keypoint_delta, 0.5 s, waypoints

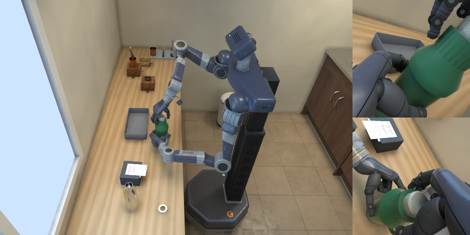R -50 1127 1207, 9 99 6, -86 11 -49, 70, tips 15 4 124, 24 89 126, 7 89 126, -10 40 66, -22 39 60. L -53 1238 1198, 27 34 90, 96 0 -29, 71, tips 15 -6 125, 23 -92 125, 5 -92 125, -10 -42 56, -22 -42 51. Base. Camera 1346, 2 67 74, 100 -3 0

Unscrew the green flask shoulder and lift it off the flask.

R510499506488512403470493565t500499500i500501500m500500500r500500500l500500500 L500500499486499505514499497t504456490i499523499m500521497r500501501l501501501 B500500500
